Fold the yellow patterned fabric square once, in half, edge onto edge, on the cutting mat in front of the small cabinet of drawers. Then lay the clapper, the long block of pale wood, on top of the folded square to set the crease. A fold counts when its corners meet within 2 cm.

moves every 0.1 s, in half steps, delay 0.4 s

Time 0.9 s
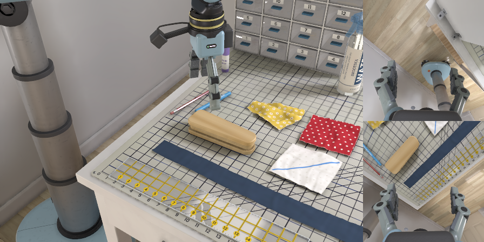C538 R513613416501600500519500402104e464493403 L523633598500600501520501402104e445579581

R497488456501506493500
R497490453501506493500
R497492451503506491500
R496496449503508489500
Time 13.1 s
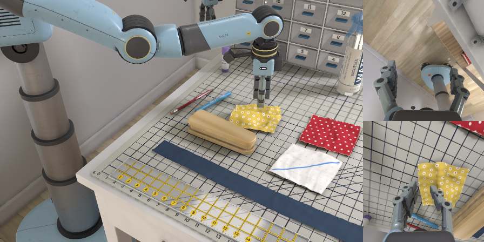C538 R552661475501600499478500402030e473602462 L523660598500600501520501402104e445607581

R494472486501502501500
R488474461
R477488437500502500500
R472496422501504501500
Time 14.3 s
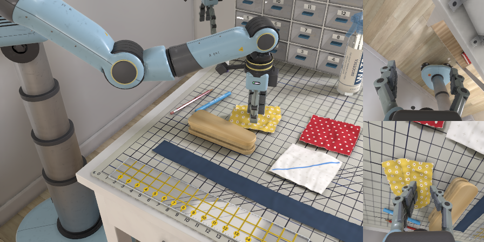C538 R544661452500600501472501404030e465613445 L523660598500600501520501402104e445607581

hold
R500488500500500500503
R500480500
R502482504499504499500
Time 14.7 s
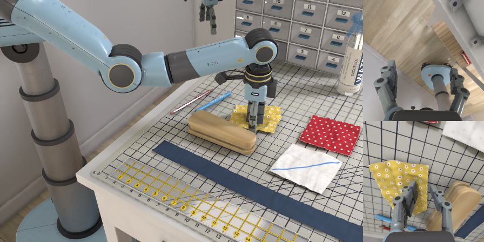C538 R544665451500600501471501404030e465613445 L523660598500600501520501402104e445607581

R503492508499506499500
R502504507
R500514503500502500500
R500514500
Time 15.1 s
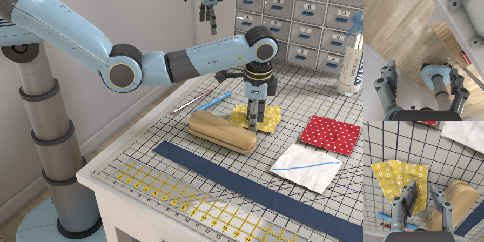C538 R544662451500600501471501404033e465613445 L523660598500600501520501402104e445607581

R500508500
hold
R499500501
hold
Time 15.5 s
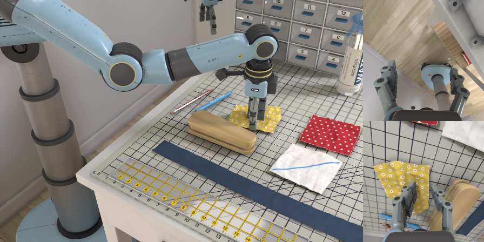C538 R544664452500600500468500405033e465613446 L523660598500600501520501402104e445607581

hold
R500500500
R500504500
R499506501
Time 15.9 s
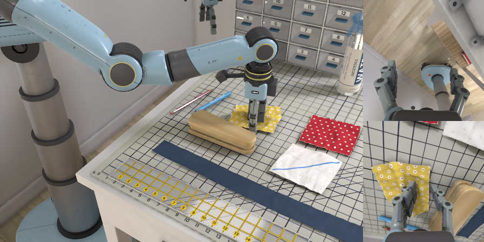C538 R545664452500600500468501405033e465613446 L523660598500600501520501402104e445607581

R499506501
R499506501
R500506500
R499506499
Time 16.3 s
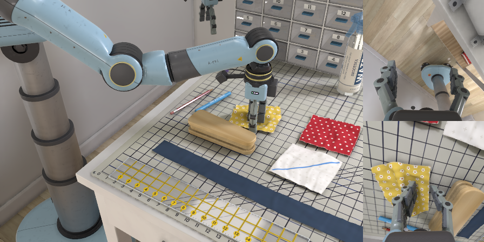C538 R545665453500600500468501405033e465613446 L523660598500600501520501402104e445607581

R499508499
R499508499500500500494
R499508501
R500506503500500500489
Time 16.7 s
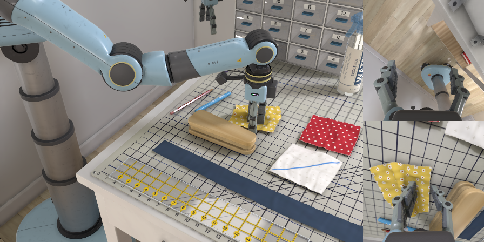C538 R545666453501600501468501405033e465613446 L523660598500600501520501402104e445607581

R500508503
R500506503499500501494
R500506506
R500508506499500501494
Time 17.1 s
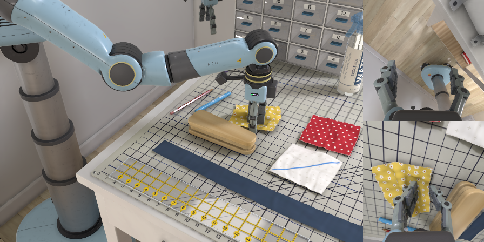C538 R545666453501600502468502405022e465613446 L523660598500600501520501402104e445607581

R500506506
R500506503500502500496
R502506504
R499506504500500500495
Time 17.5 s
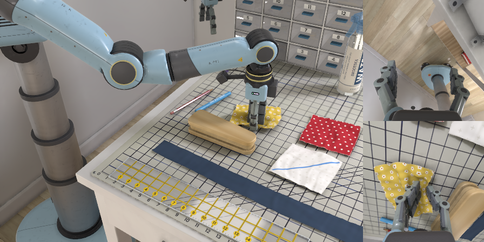C538 R545666455501600502468502405011e466612447 L523660598500600501520501402104e445607581

R500506506
R500508506
hold
R499506501
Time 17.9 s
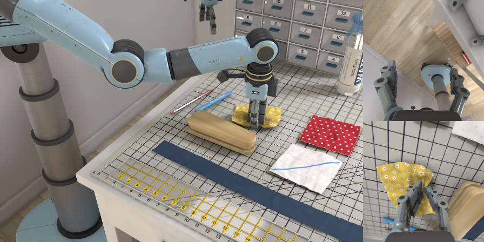C538 R546666456501600502468502405004e466612448 L523660598500600501520501402104e445607581

hold
hold
hold
R499490501492498500500
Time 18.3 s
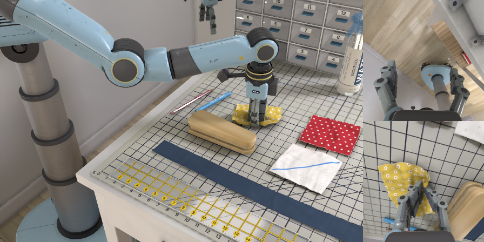C538 R546666456501600502468502405002e466612448 L523660598500600501520501402104e445607581

R500480503482494502500
R502468507473492502500
R503460511470490502500
R505458515468490502500
R508464521468490502500
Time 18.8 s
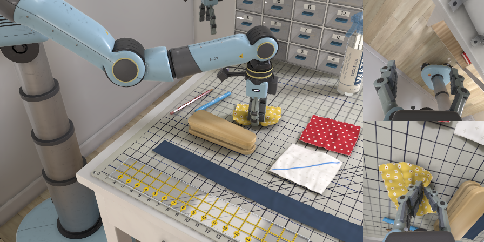C538 R546665457500600496470496405002e467611451 L523660598500600501520501402104e445607581

R512474531473492502500
R517488538482494502500
R517514538489496500500
R517536535
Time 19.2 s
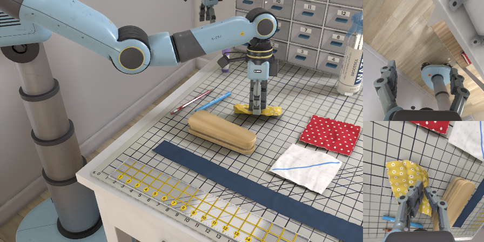C538 R547657460500597474477474406002e469607461 L523660598500600501520501402104e445607581

R511542524
R507534513
R503520506
hold
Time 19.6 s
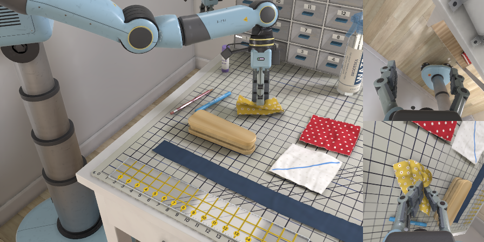C538 R551659467499593464481465408002e474598469 L523660598500600501520501402104e445607581

hold
R499500499
R499500499501500501500
R500494494506494503500
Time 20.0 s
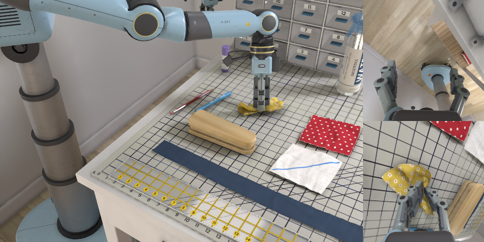C538 R552664469500594465481465408002e476593470 L523660598500600501520501402104e445607581

R503486489511486503500
R502482480517480502500
R504482476521478504500
R503490473523476505500
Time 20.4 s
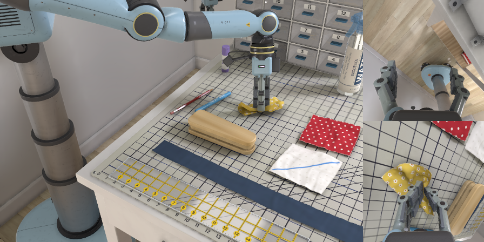C538 R552664469500594467482467407002e476594469 L523660598500600501520501402104e445607581

R505498472521476506500
R505506472520476505500
R506510473521478504500
R506516473520480502500
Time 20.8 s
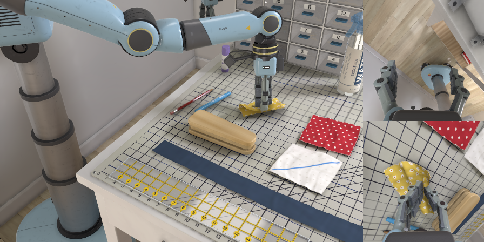C538 R553660464502598481498481402002e474601462 L523660598500600501520501402104e445607581

R506518470517482502500
R506518470510488501500
R503516473503496500511
R504510479500500500500
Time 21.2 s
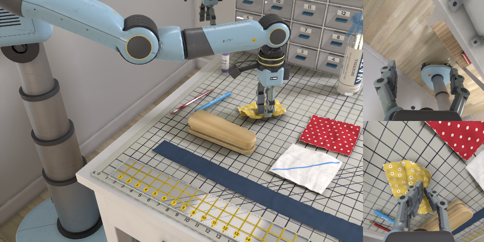C538 R554663459500600496515496401002e475600454 L523660598500600501520501402104e445607581

R504502482500500500525
R502500483
R502500483500500500523
R504500482
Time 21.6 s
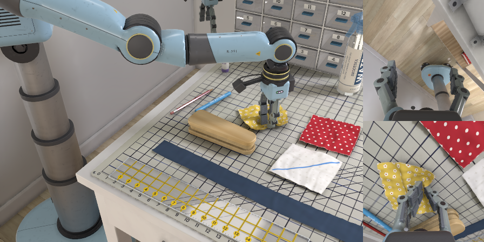C538 R555666453499600500520501402013e477597450 L523660598500600501520501402104e445607581

R504500482
hold
R498496496
R497480500
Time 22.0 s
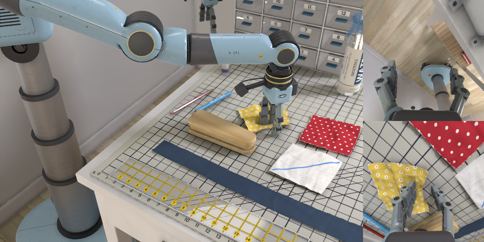C538 R556666449499600501520501402045e478595448 L523660598500600501520501402104e445607581

R496464504
R492454526
R487458548
R486470553
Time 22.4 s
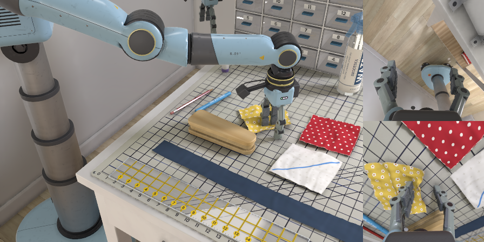C538 R556665448499600501520501402046e478595447 L523660598500600501520501402104e445607581

R489484544
R492494523
R497498509
hold
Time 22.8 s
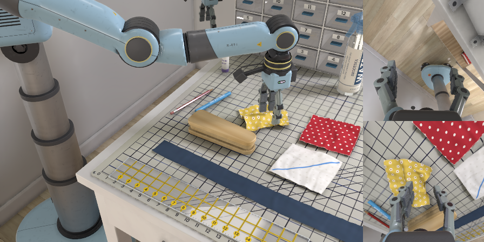C538 R554656456500600501520501402045e475600450 L523660598500600501520501402104e445607581

hold
hold
hold
R500502508499498499481
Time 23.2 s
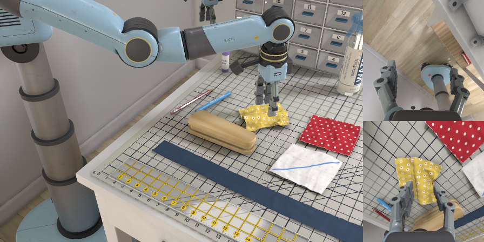C538 R554656459499600500520501402045e475601452 L523660598500600501520501402104e445607581

R502506516499496499500
R503514517499494499500
R503518514499494499500
R500522508
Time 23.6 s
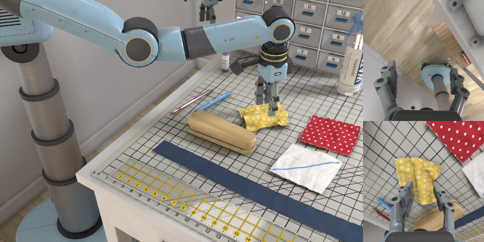C538 R554656459500600500520500402045e475601452 L523660598500600501520501402104e445607581

R499524501
R499524499
R500522500
R500514500
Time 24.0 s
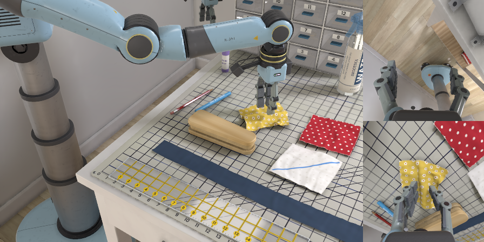C538 R554660462500600499524499403026e475600454 L523660598500600501520501402104e445607581

R500508500
hold
hold
hold
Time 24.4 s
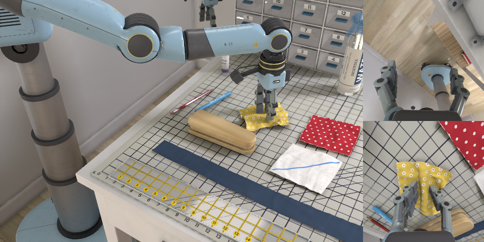C538 R554665462500600499524499403026e475599455 L523660598500600501520501402104e445607581

R497500500
R497504500
R500506500
R500508500
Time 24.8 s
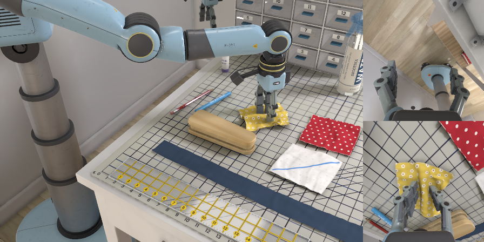C538 R554665462500600499524499403026e475599455 L523660598500600501520501402104e445607581

R500506500
R499508499
R499508499
hold
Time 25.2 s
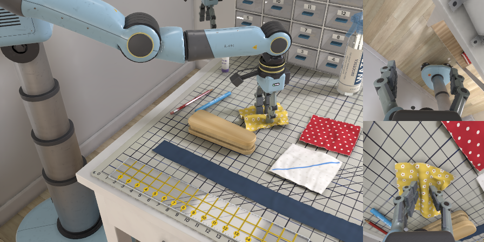C538 R554666462500600499524499403026e476599455 L523660598500600501520501402104e445607581

R499508499499500501496
R498506496
R500506494499500499492
R500506492499500499500
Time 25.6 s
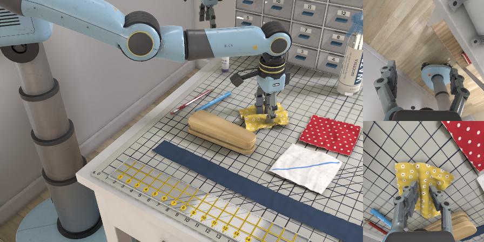C538 R554666462500600500524500403026e476599455 L523660598500600501520501402104e445607581

R500508492497500500496
R500506492
R500506492499500499495
R500506492
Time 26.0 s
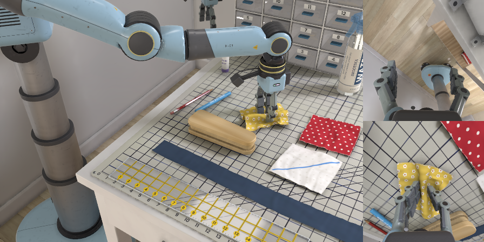C538 R554666462500600499524499403018e476599455 L523660598500600501520501402104e445607581

R500506492500500500497
R501508493
R501506493497500500495
R498506493
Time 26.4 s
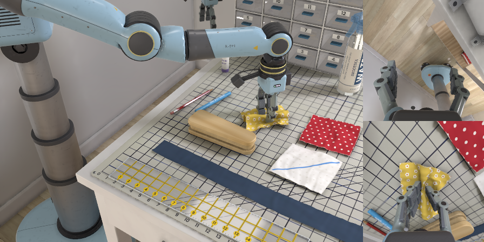C538 R555666460501600499524499403009e476598454 L523660598500600501520501402104e445607581

R500506494
R498508496500500500500
hold
hold
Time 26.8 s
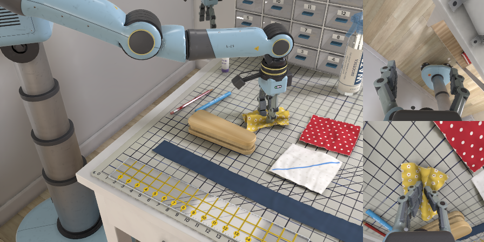C538 R555666459500600498524498403002e477597454 L523660598500600501520501402104e445607581

R499490501504502501500
R496480502510504501500
R496470504521508501500
R493466510530512503500
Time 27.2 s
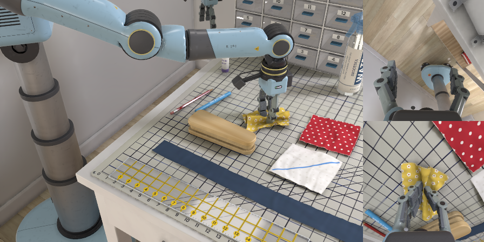C538 R555666459500600499524498403002e477597454 L523660598500600501520501402104e445607581

R493464516534514505500
R491468521535514503500
R485476527537512505500
R484482532537512505500
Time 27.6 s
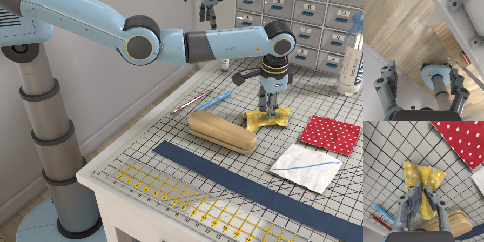C538 R555661460500599512518512402002e476599449 L523660598500600501520501402104e445607581

R483488536535514503500
R484492534533514503500
R484494529530512503500
R486494523524508504500
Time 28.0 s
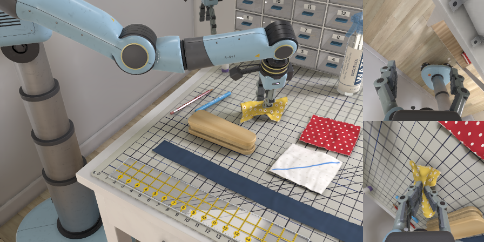C538 R552656466499593537508537407002e473603444 L523660598500600501520501402104e445607581

R492498514514504502500
R499498504
hold
hold
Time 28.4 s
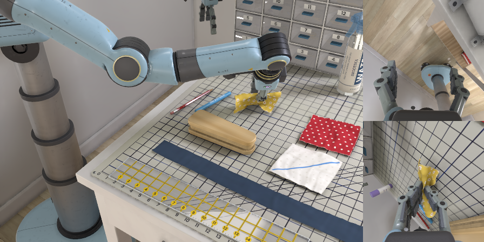C538 R549655472501583555499555417002e469608440 L523660598500600501520501402104e445607581

hold
hold
hold
hold
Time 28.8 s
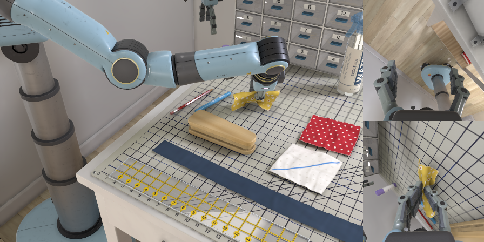C538 R549654473501582557498557418002e469608440 L523660598500600501520501402104e445607581

hold
hold
hold
hold
hold
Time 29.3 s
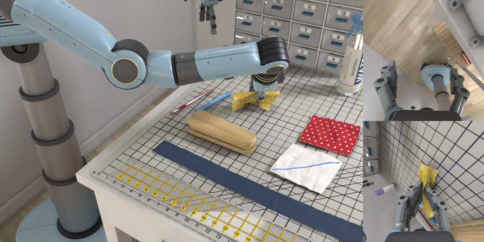C538 R549654473501582557498557418002e469608440 L523660598500600501520501402104e445607581

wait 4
R498508490
R498518479
R498520468500502500500
R498514462
R497514459
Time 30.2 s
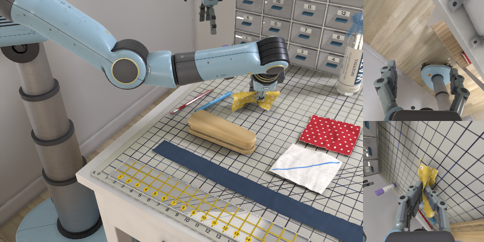C538 R549655472501582557498557418002e469608439 L523660598500600501520501402104e445607581

R497516459
R499518460
R500518462
R499516466
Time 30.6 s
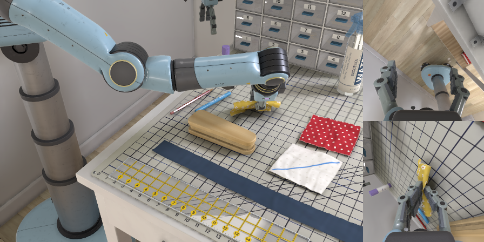C538 R549659464502582557498557418002e469607435 L523660598500600501520501402104e445607581

R499510472
R498506482
hold
hold
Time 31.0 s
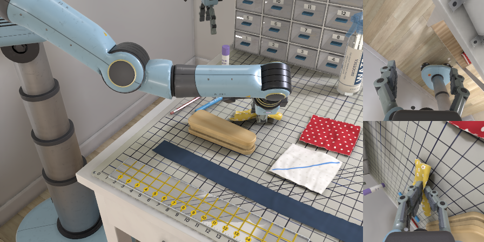C538 R549663457501582557498557418002e469605432 L523660598500600501520501402104e445607581

hold
hold
hold
hold
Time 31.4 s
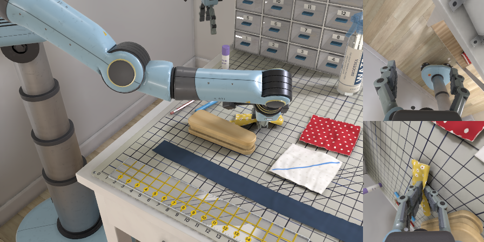C538 R549664454502582557498557418002e470605431 L523660598500600501520501402104e445607581

hold
hold
hold
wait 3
R499496504501500499510
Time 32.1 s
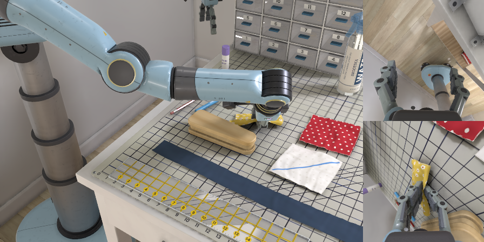C538 R549664454502582557498557418002e469605431 L523660598500600501520501402104e445607581

R500494508501500499519
R499494510
R500492508500500500512
R499490501
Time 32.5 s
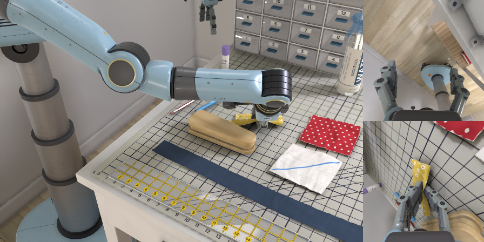C538 R549663455502582557498557418004e469605431 L523660598500600501520501402104e445607581

R498484493
R498482487494500500500
R498480484487502502516
R495482487477500501500
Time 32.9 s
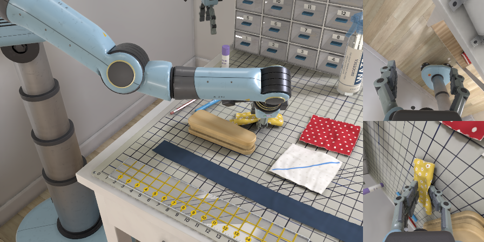C538 R549662456502582557498557418024e469606431 L523660598500600501520501402104e445607581

R493486490469500501500
R490488496466500501500
R489488500466500501500
R486490503465500502500
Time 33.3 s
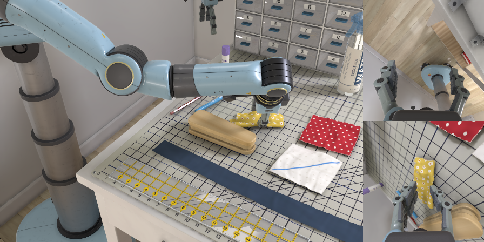C538 R548658453502587550497550413040e468607431 L523660598500600501520501402104e445607581

R485494505465500502500
R486496506468500502500
R487498507469500501500
R489498506475502501500
